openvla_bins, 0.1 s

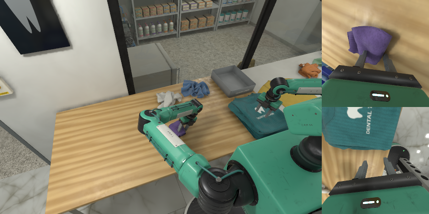R 610 34 1013, 2 68 74, 62 57 -54, 49. L 149 153 1154, -30 76 58, 84 -8 54, 50. Base. Camera 990, -2 -67 -74

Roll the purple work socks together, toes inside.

128 128 128 128 128 128 114 128 128 128 128 128 128 116 128 128 128
